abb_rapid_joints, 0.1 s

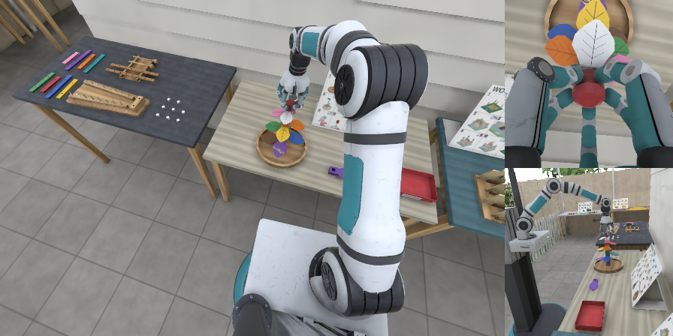R joints -18 40 77 0 63 -22, 664 198 1030, 0 0 -100, 77 64 0, 32, tips 0 -25 145, 23 -8 145, 14 19 146, -14 19 146, -23 -7 146. Torso joints 721. Camera 7 203 1649, 47 11 -88, 23 -97 0
MoveAbsJ [-18.0,39.9,77.5,0.1,62.7,-21.8], vmax, fine, tool0;
g_MoveTo 32.2;
Set_thumb [0.0,-24.5,145.4];
Set_index [23.3,-7.6,145.5];
Set_middle [14.2,19.3,145.6];
Set_ring [-13.9,19.2,145.6];
Set_little [-22.9,-7.5,145.5];
Set_torso [721.1];

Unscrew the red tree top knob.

MoveAbsJ [-18.0,40.0,77.2,0.0,62.9,-47.3], vmax, fine, tool0;
g_MoveTo 17.6;
Set_thumb [0.0,-13.9,140.4];
Set_index [7.7,-2.1,137.5];
Set_middle [4.1,5.8,137.6];
Set_ring [-4.0,5.8,137.6];
Set_little [-7.7,-2.8,137.7];
